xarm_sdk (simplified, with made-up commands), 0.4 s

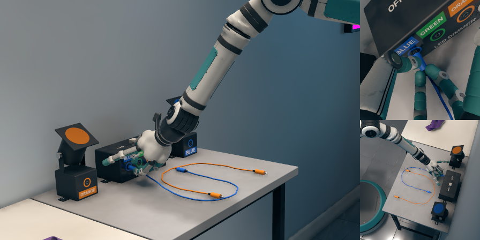R 822 68 908, 71 -24 -66, -62 21 -75, 13, tips 0 -10 144, 103 -33 137, 9 14 147, -9 14 147, -102 -33 137. Base. Camera 80 1408 1399, 40 -89 -23, -92 -40 -3
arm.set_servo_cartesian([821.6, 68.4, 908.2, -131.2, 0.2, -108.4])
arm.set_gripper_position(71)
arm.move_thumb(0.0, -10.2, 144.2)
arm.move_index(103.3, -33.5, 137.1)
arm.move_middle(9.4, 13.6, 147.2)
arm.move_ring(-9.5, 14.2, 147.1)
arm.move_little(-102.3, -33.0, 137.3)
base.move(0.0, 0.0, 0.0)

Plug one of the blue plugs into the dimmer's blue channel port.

arm.set_servo_cartesian([818.9, 68.7, 908.3, -130.4, 0.2, -108.5])
arm.set_gripper_position(146)
arm.move_thumb(0.0, -20.7, 146.3)
arm.move_index(112.8, -36.8, 128.7)
arm.move_middle(12.7, 17.5, 146.6)
arm.move_ring(-13.0, 18.2, 147.0)
arm.move_little(-112.9, -36.3, 128.8)
base.move(0.4, -0.1, 0.0)
